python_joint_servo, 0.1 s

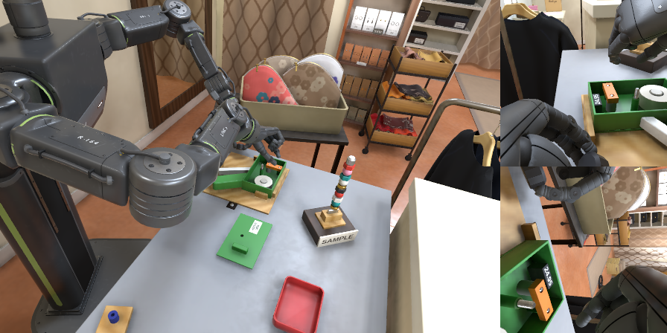R joints 85 30 -96 105 34 -56 16, 586 -19 86, 59 -28 -76, 42 91 0, 13, tips 13 22 104, 13 57 105, 6 37 62, -8 34 56, -18 33 50. L joints 99 54 -125 115 47 -15 95, 497 104 39, -11 -61 -78, -98 17 1, 18, tips 13 -24 104, 20 -56 105, 5 -54 105, -8 -36 47, -18 -35 43. Torso joints 656. Base. Camera 439 -676 585, 9 77 -63, 100 -6 8
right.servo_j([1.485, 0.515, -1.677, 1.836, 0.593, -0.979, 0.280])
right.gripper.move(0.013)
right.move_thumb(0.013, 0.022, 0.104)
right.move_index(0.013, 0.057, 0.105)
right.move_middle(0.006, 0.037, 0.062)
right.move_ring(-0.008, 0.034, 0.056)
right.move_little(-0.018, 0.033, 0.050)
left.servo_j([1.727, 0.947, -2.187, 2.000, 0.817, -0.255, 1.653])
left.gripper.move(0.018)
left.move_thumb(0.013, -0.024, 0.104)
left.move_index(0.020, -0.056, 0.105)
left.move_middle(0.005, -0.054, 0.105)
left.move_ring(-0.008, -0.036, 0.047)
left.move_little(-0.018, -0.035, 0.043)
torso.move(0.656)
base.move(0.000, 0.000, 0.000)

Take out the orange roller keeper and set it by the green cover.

right.servo_j([1.450, 0.427, -1.685, 1.737, 0.555, -0.957, 0.296])
right.move_thumb(0.012, 0.021, 0.104)
right.move_ring(-0.008, 0.034, 0.055)
left.servo_j([1.717, 0.947, -2.181, 1.998, 0.810, -0.255, 1.655])
left.gripper.move(0.003)
left.move_thumb(0.015, -0.037, 0.101)
left.move_index(0.019, -0.048, 0.103)
left.move_middle(0.005, -0.049, 0.103)
left.move_little(-0.018, -0.034, 0.043)
torso.move(0.658)
